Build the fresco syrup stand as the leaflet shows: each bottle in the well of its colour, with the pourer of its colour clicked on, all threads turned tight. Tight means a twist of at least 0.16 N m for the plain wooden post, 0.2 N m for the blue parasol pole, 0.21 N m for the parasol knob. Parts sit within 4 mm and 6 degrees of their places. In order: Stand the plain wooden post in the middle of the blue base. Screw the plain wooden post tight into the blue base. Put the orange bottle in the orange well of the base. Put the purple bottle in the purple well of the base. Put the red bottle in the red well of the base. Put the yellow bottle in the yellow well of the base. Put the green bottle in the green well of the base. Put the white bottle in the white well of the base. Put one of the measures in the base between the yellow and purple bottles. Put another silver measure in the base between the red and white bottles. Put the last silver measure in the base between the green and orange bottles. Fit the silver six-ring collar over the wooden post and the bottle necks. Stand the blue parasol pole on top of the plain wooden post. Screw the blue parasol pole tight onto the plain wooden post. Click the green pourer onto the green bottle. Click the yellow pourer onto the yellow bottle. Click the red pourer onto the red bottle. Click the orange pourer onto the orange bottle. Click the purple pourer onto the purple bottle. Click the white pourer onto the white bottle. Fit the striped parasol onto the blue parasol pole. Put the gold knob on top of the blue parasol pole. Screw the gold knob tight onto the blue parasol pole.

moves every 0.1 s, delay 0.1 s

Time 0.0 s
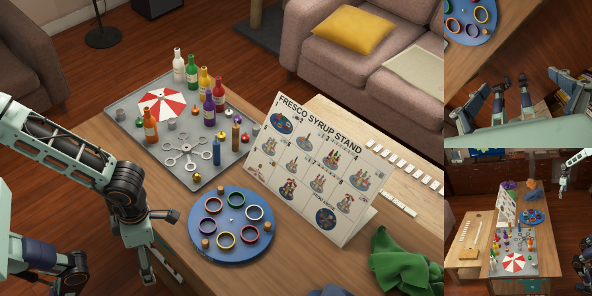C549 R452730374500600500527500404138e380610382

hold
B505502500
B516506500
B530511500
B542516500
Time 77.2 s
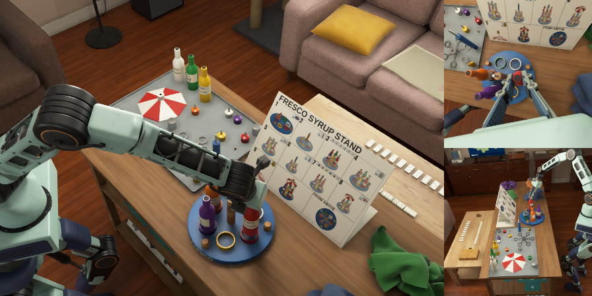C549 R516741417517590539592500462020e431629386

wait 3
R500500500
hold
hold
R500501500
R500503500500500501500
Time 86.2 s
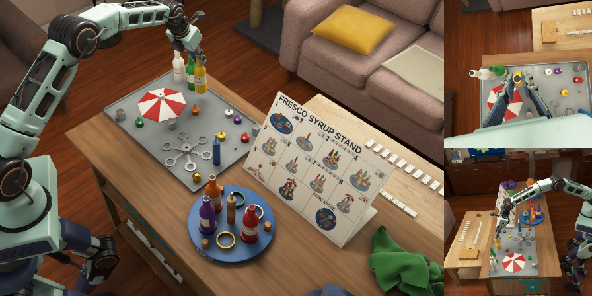C549 R473734564524590535583500443020e408644470

R494464464
R500472457499499500500
R505480451499498501500
R508487449499498501500e496474467
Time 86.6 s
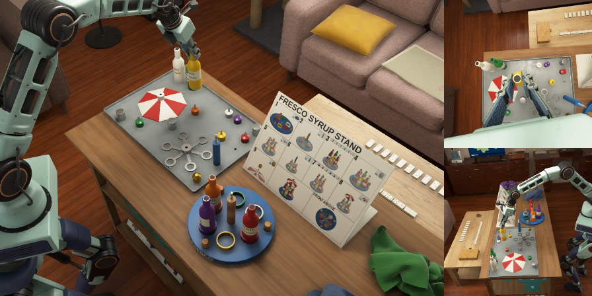C549 R470718549525590535583499444020e403627458

R510490447500498500500
R510491447499498500500
R511492448499498501500
R510492450499498501500
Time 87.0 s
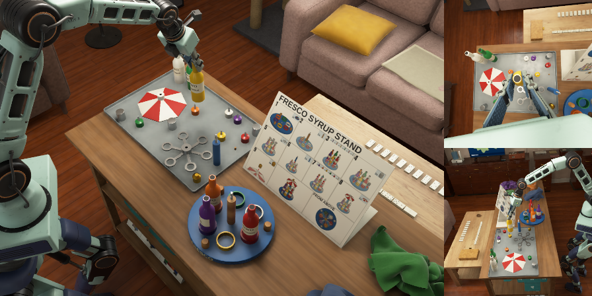C549 R475713526523590536585499447020e402617442

R510492449499498500500
R510491448499497500500
R511491447
R510492449500498501500
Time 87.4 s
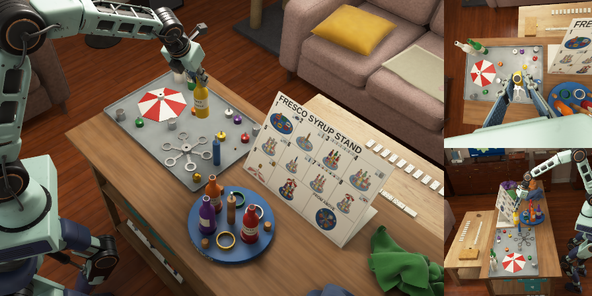C549 R480709501522591536587499450020e400610426

R510492449500498500500
R510491448499498500500
R510491449499498500500
R511492448499498500500
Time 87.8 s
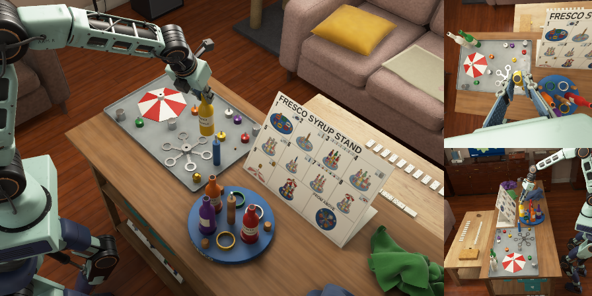C549 R484706481520590537588500452020e397607418

R510492449500498500500
R510492447500498501500
R510491448499498500500
R511491448499498500500
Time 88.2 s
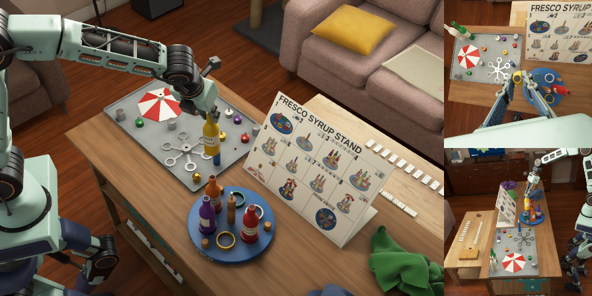C549 R489701455519591538590500456020e396606410

R510491449499498500500
R510492449500498500500
R510493448500498500500
R511498447499498500500
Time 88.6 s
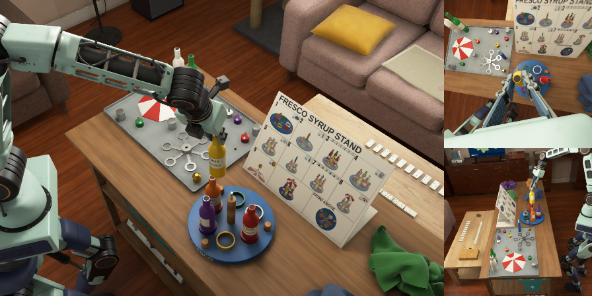C549 R493698436518591539591500458020e397606407

R510506450499498500500
R508523461
R506539473500499500500e521510495
R503548487
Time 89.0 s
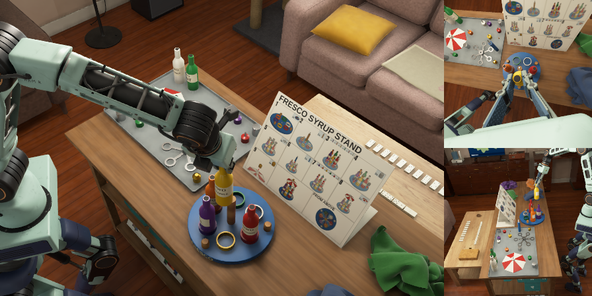C549 R498701415516591539592500461020e404609402

R501552496
R500553499
R500551500
R500543500
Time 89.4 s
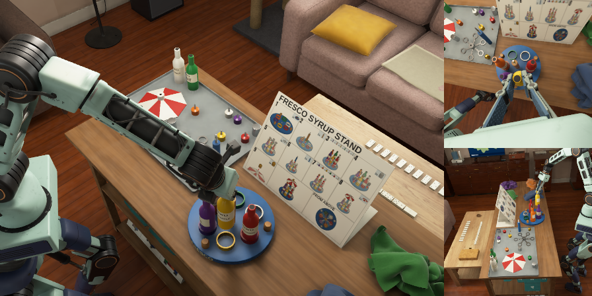C549 R499724411516591539592500462020e414614400

R500534500
R500524499
R500516500
hold
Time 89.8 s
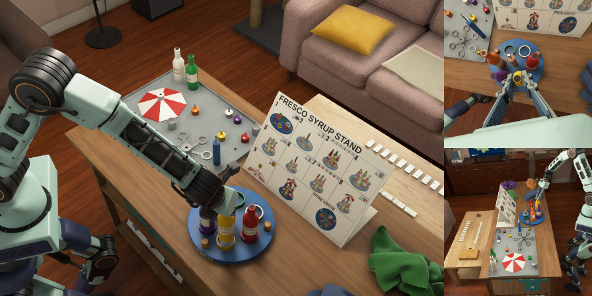C549 R499740411516591539592500462020e422619398

hold
R500500500
R500500500
hold
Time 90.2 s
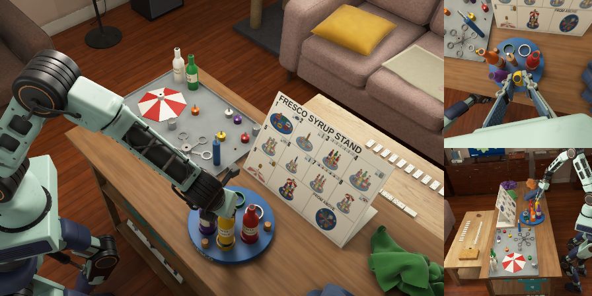C549 R499742411516591539592500462020e423620398

hold
R500502500
R500505500501500501500
R500506500
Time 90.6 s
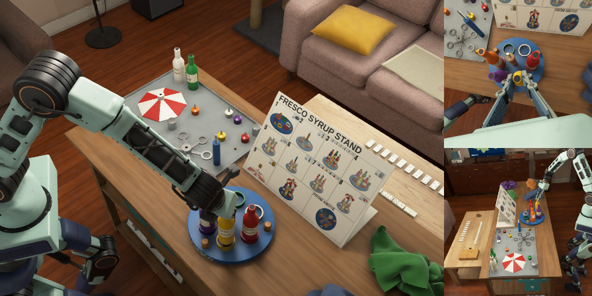C549 R499743411516591539592501462020e423620398

R500506500
R499507500
R500507499
R500509499
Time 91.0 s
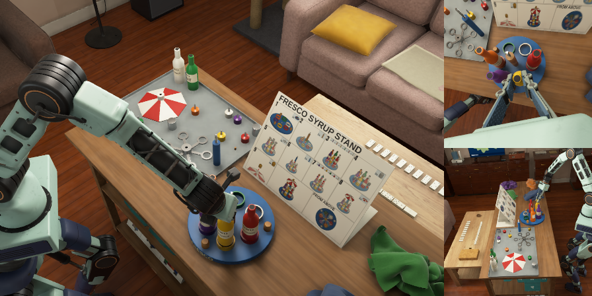C549 R498745411515591540592501462020e425622397

R500511500
R500510500
R500506500
hold
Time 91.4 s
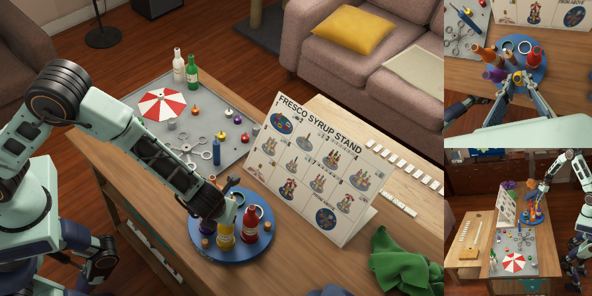C549 R498749411515591540592501462020e427623396

hold
R500502500500500500518
hold
hold
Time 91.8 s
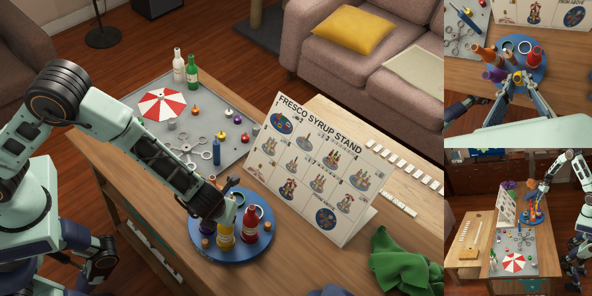C549 R498749411516591540592501462022e427623396

hold
hold
hold
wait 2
R500489500
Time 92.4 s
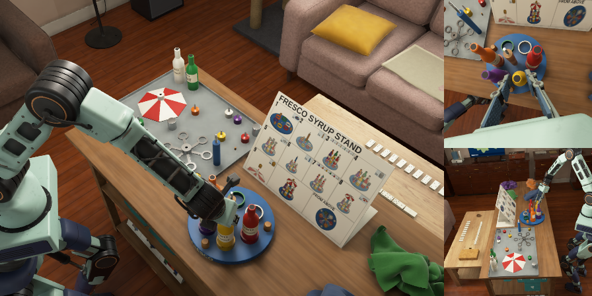C549 R498750411516591540592501462039e427624396

R500476501
R500462501
R499456505
R495466522e479484516
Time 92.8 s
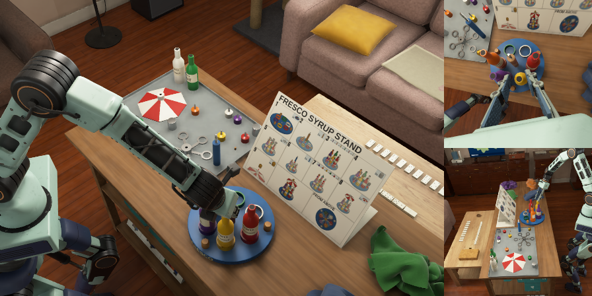C549 R499737412516590539592501461039e422619398

R490483541501501500500
R488494552
R488500552501501499500
R488502554502501499500
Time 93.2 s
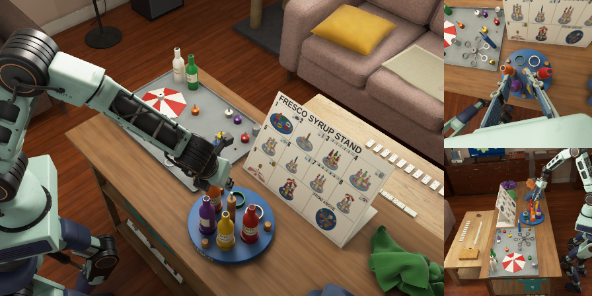C549 R494730429517590540592500460039e414614404

R488502552502501500500
R488501553502501500500
R488502553
R488502552502501499500
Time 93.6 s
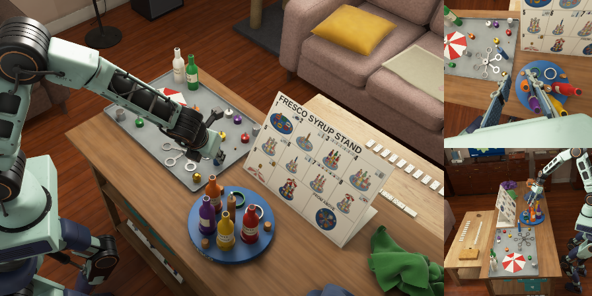C549 R489731453518589542591501459039e410612411

R488502553
R489501552502501499500
R488501553
R488501552501501499500
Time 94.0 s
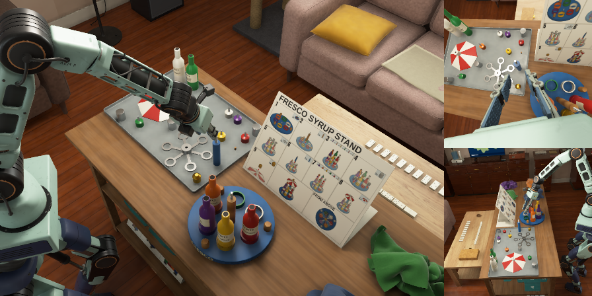C549 R483732476520588543591501457039e409612418

R488501552502501499500e497504524
R488502553502501499500
R489502551
R488502552502501499500
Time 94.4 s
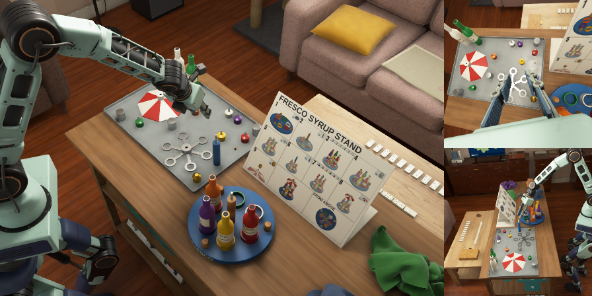C549 R478733499521587544590500456039e407614429

R488501553
R488501552502501499500
R488501553
R488501553502501499500
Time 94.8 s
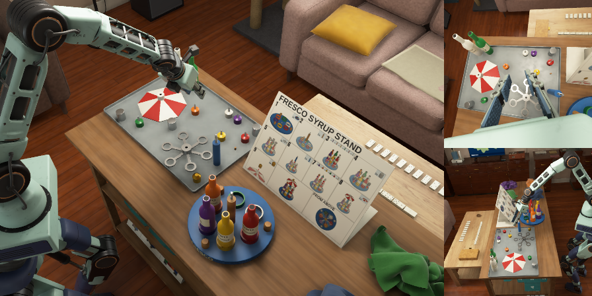C549 R471734525523586546589500455039e405620445

R488502552502501499500
R488502551502501499500
R488501552502501499500
R488501552e483522535
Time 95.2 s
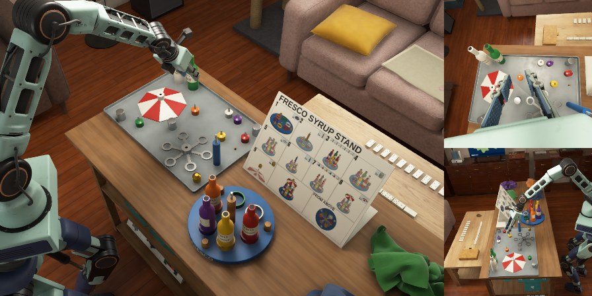C549 R466734545524585547589500454039e401625456

R488501552501501499500e483525535
R487502553502501499500e486527532
R489504550502501499500
R494507541502501498500
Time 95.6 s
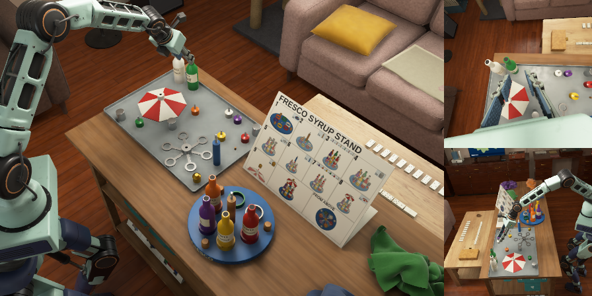C549 R461735568526584548588500452039e394636471

R497510532
R501511520
R504510510
R503506503
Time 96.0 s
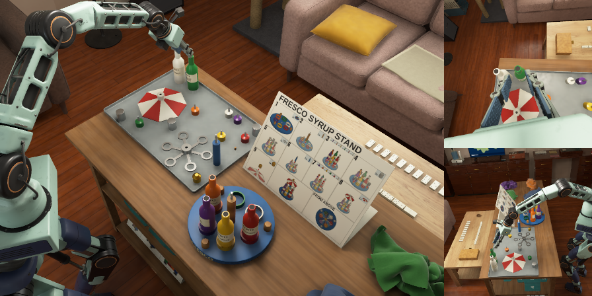C549 R460740580527583548587499452039e393648480

hold
R500500500
hold
hold
hold
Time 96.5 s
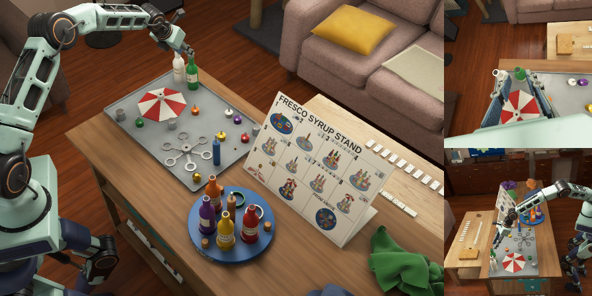C549 R460741581527583549588500452039e394649480

R504511506
R508521512
R509526514
R507521513
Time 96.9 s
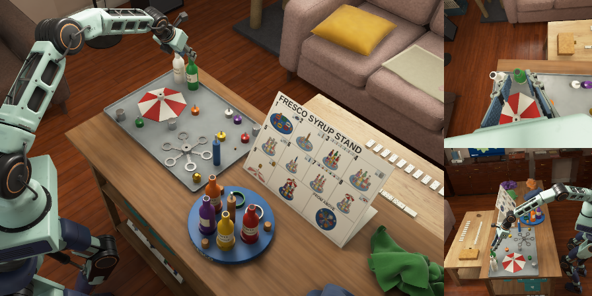C549 R463748585527583549588500452039e397658484

R505516510
R504511507
R503505503
hold
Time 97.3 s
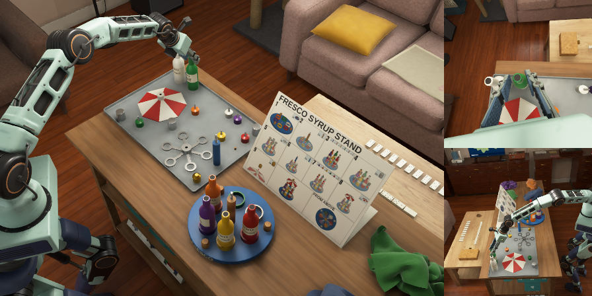C549 R464753588527583549588500452039e399665486

R500500500
R499500500500500500461
hold
hold
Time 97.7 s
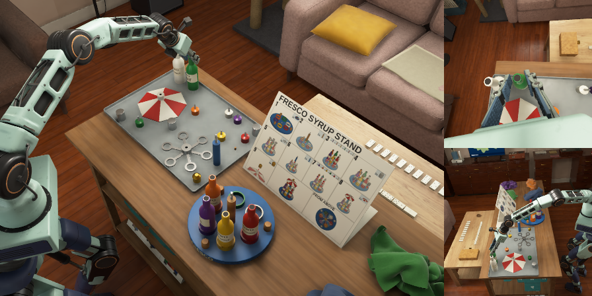C549 R464753588527583549588500452031e399665486

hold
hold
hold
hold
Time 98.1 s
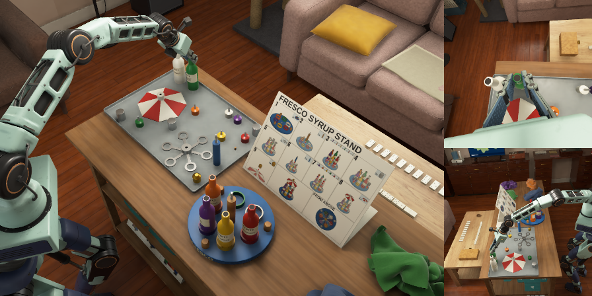C549 R464753588527583549588500452020e399665486

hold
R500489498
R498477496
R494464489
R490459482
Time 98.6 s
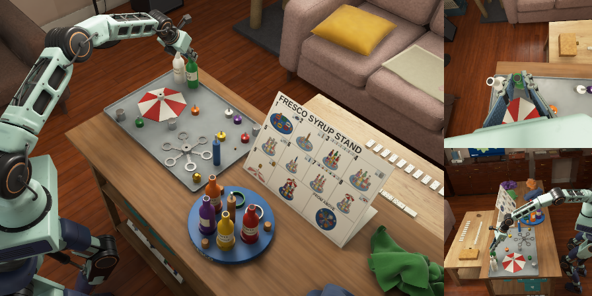C549 R464748588527583549588500452021e398661485

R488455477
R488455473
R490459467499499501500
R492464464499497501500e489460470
